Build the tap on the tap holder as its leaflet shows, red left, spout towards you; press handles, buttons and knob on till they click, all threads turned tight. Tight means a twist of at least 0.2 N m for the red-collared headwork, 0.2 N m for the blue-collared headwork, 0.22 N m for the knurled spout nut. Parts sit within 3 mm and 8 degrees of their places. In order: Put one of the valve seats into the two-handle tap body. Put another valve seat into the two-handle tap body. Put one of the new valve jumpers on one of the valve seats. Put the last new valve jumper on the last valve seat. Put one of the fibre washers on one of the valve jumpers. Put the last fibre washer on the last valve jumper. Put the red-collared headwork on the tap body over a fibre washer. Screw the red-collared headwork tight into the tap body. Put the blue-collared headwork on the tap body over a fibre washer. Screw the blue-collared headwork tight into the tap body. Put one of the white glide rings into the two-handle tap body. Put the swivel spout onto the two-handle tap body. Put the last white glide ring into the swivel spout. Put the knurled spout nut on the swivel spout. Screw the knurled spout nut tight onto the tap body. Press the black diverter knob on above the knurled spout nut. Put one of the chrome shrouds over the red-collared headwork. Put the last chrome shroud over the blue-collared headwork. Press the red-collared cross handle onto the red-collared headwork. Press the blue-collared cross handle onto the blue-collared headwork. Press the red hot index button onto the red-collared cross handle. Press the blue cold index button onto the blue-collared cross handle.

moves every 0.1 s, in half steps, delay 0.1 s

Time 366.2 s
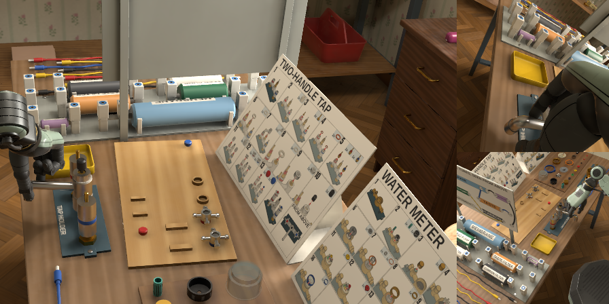C533 R420704516500600500517500599021t520529649i520584650m508552589r487549580e337671486

R506502492
Ri501485497
hold
R503502493
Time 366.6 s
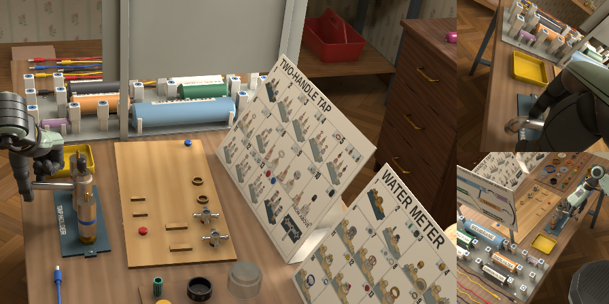C533 R420704516500600500517500599021t520529649i520584650m508552589r487549580e337671487

R502502496t500499500i501487497
R499502502i501488497
R498498506
R494494508i500491498
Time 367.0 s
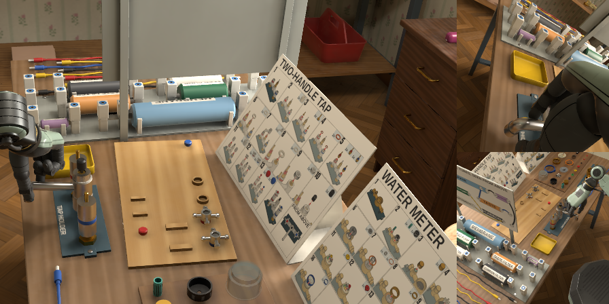C533 R420704517500600500518500598020t519528649i520580649m508552589r487549580e337671486

R495482507i500494498
R499468502i499499499
R506458502500508500500i498506501
R513452505500520500500i498510502
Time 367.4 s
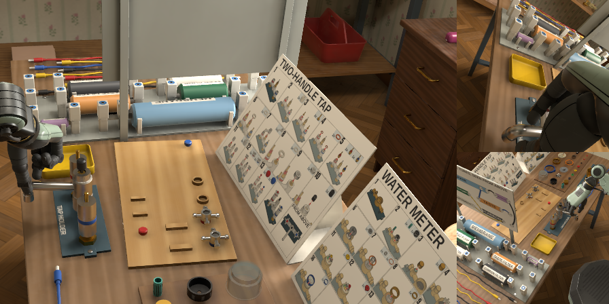C533 R419700518500600500518500598016t519528649i521573647m508552589r487549580e338671486

R523454507500528500500i498509502
R531460508502530501500i499506501
R523474507502520501500
R509490504
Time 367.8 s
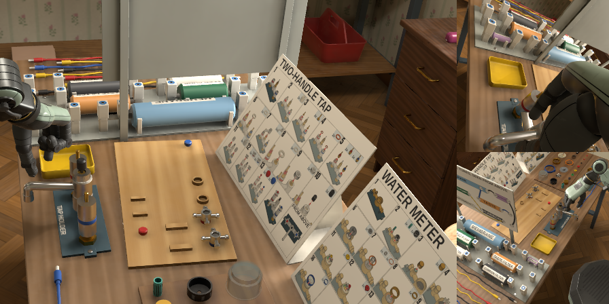C533 R424690519500600500536500593021t519528649i520583650m508552590r487549580e341671486

R502498501
hold
R500500500
R520494508500506500500
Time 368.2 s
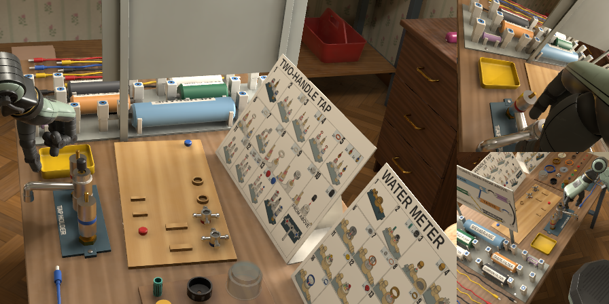C533 R425688520500600500539500592022t519528649i520584650m508552590r487549580e342671486

R549484518500514500500
R564488524500518500500
R564500524500518500500
R547514517498512499500
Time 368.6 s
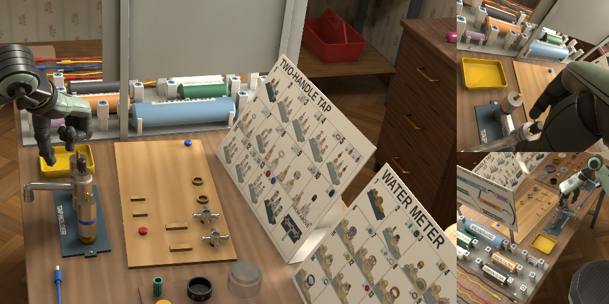C533 R436686524499600500549500587022t519528649i520584650m508552590r487549580e353671487

R528524511
R513532505
R504538502
R500536500
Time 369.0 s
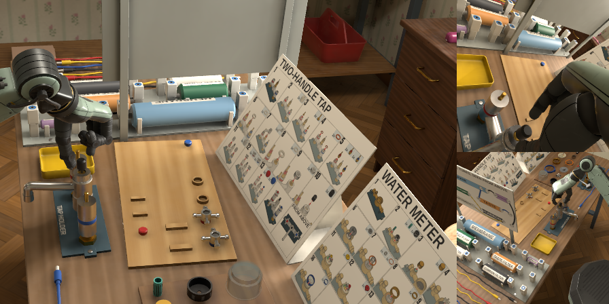C533 R441691526499600499552501586022t519528649i520584650m508552590r487549580e354671487

R498530499
R498524499
R500516500
R500508500
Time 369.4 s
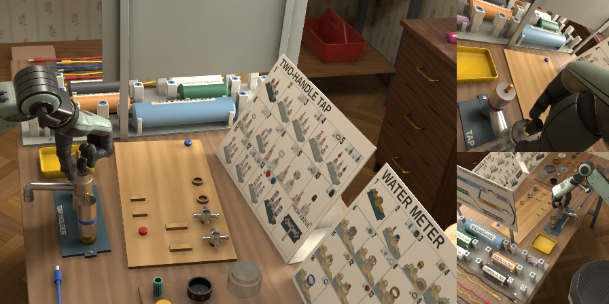C533 R441698526500600499552501586022t519528649i520584650m508552590r487549580e351671486

R500504500
R500502500
R500502500
hold
